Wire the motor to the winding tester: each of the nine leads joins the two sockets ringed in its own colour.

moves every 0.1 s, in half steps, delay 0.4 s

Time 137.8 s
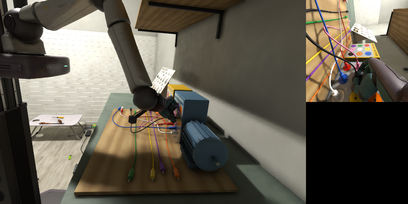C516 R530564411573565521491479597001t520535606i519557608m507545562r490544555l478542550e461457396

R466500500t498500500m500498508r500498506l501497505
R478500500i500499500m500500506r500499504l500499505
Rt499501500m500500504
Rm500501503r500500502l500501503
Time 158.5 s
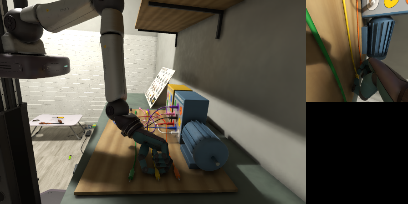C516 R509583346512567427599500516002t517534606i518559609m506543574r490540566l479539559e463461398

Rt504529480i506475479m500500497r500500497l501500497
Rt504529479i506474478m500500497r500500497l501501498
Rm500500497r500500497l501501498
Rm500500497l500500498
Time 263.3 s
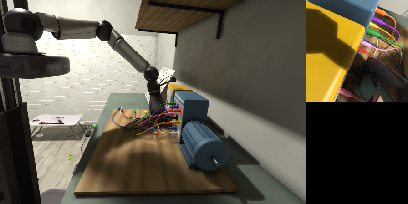C516 R521578447527587540504541409000t516537605i519553608m507545563r490543556l478542551e437472482

R497496500t501493501i499510500m500499510r500498506
R496490498t501493502i499511501m500499506l501499507
R489484498t500494501i498509501m500500506r500500502l500499504
R472472502500498500500t500498500i499503500m500500504r500500502
R455464509497492500500r500500502l500500501e464462522
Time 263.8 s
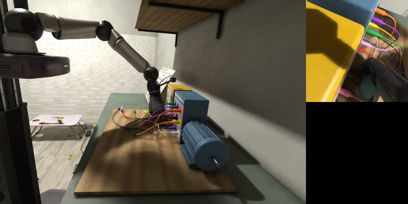C516 R521578447527587540504541409000t517536606i519555607m507544565r490541560l478540554e437471483

R443462520493476497500i500499500r500500502e454448525
R438468526489456498500i500499500r500500502e455440519
R441476531488444496500e464436508
R447484532487440495500e478432493
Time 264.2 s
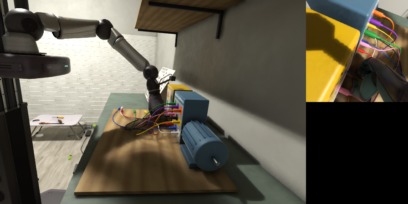C516 R519575447527587540504541409010t517530607i517565608m507544573r490541563l478539559e434467484

R455490529487440492500e498424472
R459494529489442491500e522410441
R466496521490450492500e548406408
R470498516491458494500e574406365
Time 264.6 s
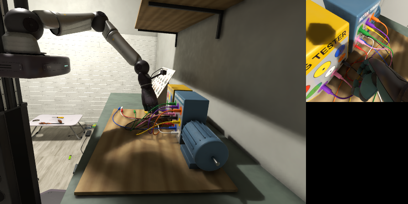C516 R508570452518590540529534411009t517530606i518564608m507544574r490541565l478539559e428455486

R476496514494462495500
R478494518494460492500
R476492524495452489500
R468496532494444487500
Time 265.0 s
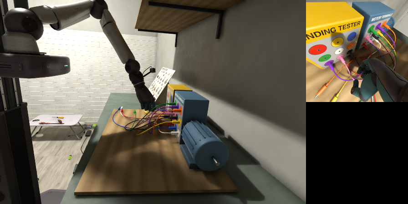C516 R500569457508592538561526425009t517530606i518564608m507544574r490541565l478539559e435439471

R466498536495442486500
R465500534497440485500
R464502535498440487500
R462504536500438486500
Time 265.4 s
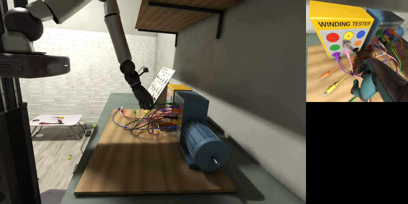C516 R497569460504593536578520440009t517530606i518564608m507544574r490541565l478539559e446432448

R461506539500438486500
R458512541501440484500
R455520548502442486500
R457528547504450488500
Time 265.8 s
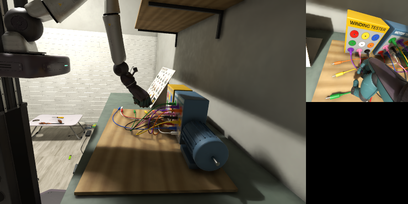C516 R491569467499594534595511472009t517530606i518564608m507544574r490541565l478539559e451433437

R470534538
R485532520
R494520509
hold
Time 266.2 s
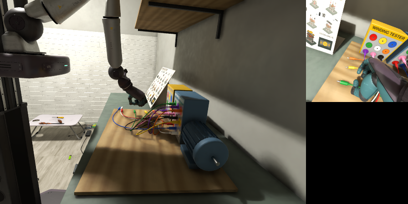C516 R483572475495594533600502509009t517530606i518564608m507544574r490541565l478539559e456439431

hold
hold
R498498497500498500500
hold
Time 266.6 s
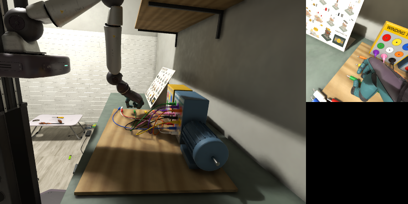C516 R481577479494594533598500517009t517530606i518564608m507544574r490541565l478539559e458444432

hold
hold
R500520500500504500500
R502538499503508500500
R502542499
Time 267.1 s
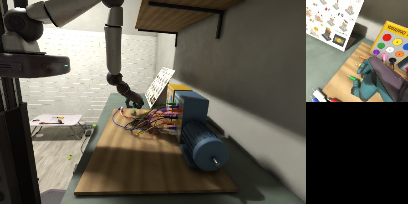C516 R481577479494594533598500518009t517530606i518564608m507544574r490541565l478539559e458444432

R500530497
R499518498
R497510500
hold
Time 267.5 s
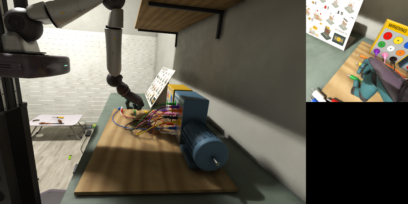C516 R481581479494594534599500515009t517530606i518564608m507544574r490541565l478539559e460449433

R499502498
hold
hold
hold
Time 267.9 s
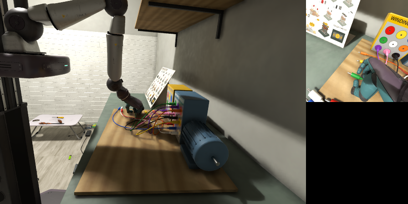C516 R481584479495594535599500515009t517530606i518564608m507544574r490541565l478539559e461452433

Rt500505500i500495500
hold
Ri501495500
Ri501495500
Ri501495500
Rt500498500i499500500
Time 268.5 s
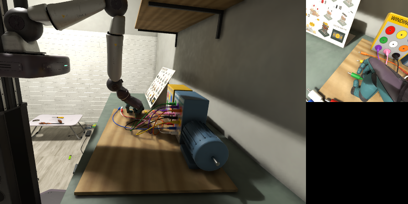C516 R481584479495594535599500515007t518531606i518562608m507544574r490541565l478539559e461452433

Rt501509495i502491494m500500498r500500499l501500499
Rt502520488i504482487m500500497r500500497l501500497
Rt504527481i506476480
Rt503523485i504479484m500500497r500500497
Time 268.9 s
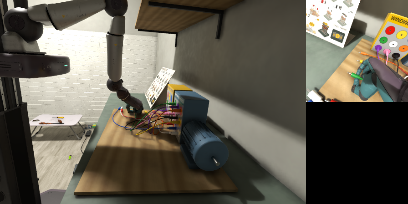C516 R481584479495594535599500515002t518534606i519558608m507544574r490541565l478539559e461452433

Rt503521488i504480487m500500497r500500497l501500498
Rt502517491i504483490m500500497l501500498
Rt501513494i502486493m500500497r500500497l500500498
Rt502516491i504483490m500500497l500500498
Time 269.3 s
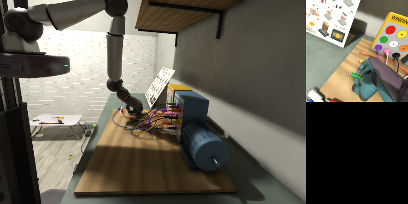C516 R481585479495594534599500515000t518536604i519556606m507544572r490540563l479539557e461452433

R499496498t502519488i504481487m500500497r500501497l500500498
R497492500t503522485i504479484m500500497l500501498
R498476497500504500500t504524483i506477482m500500497l500501498
R497452495498508501500t503521486i505480485m500500497r499501498
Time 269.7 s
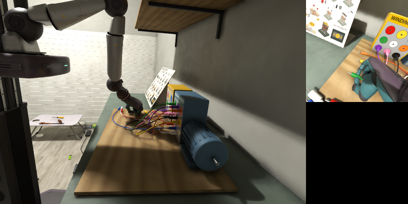C516 R481584479495594534599500515000t518536605i519556607m507544568r490540560l479539554e461452433

R503436493500522503500t503517490i504483489m500500497r499501497l500501498
R509434489499540506500t502513493i503486492m500501498
R517442486499554508500t502512493i503487492r500501499l500501499
R526454485497562509500t501513492i503486491r500502500l500501500
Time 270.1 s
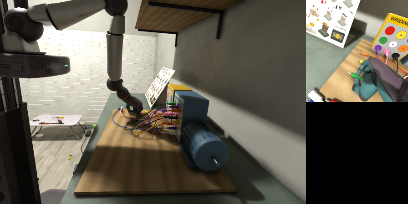C516 R481581478495594534599500513000t518536605i519556607m507544564r490541557l479540552e460448433

R530464484499564508500t502516490i504483489
R533472484500564510500t502519487i504481486m500500501r500501500
R533476484501564509500t503522485i505479484
R534480486501566509500t504524483i506477482
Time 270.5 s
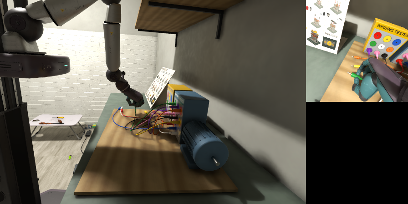C516 R484571476501594534599505484000t518536605i519556607m507545562r490543555l478542550e452436440

R535484488503566508500t504527480i506475479
R536486489504566509500
R538490488506564508500t503525482i506476480
R537492486506564508500t503522484i505478482
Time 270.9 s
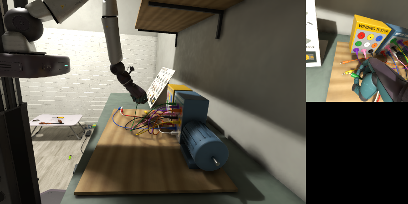C516 R490567474508594533587510452000t518536605i519556607m507545562r490543555l478542551e444432451

R540496487507564507500t502518488i504481486m500501498r500501499l500501499
R541496489507566507500t502514491i504484489
R549498490509566506500t501511493i502487492m500501499
R556502493509566506500l501499500
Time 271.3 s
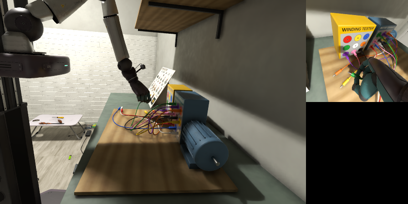C516 R498564472517594530557516419000t518537605i519556608m507545563r490543555l478542551e443432454

R560504495508552504500
R554506497505532504500t502514492i502486490m500499501r500499501l501499501
R539504497t503517490i502483488
R520502498t502513493i501487492
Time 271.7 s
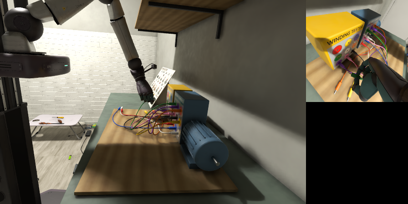C516 R508564470525593526520522404000t518536605i520556608m507546561r490544555l478543550e450438449

R506500498i503488492
hold
Rt502512493
hold
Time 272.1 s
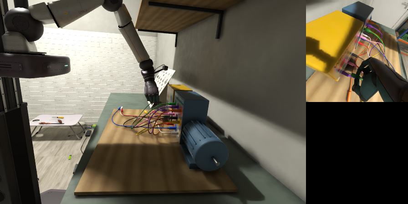C516 R515565470527593525506524403000t518536605i519556607m507545562r490543556l478542550e454444446

hold
hold
hold
R504496499500504497500
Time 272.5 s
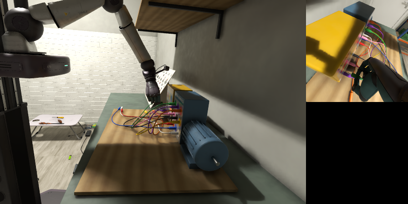C516 R516566470527593525506524403000t518536605i519556607m507545562r490543556l478542551e454445446

R510496498501508494500
R513496498
R513498498
R510498498
R509498499
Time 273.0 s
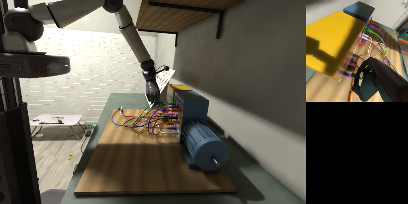C516 R517565470529593524504524403000t518536605i519556607m507545562r490543556l478542551e454445447

R509498499
R510498500
R506498498
hold
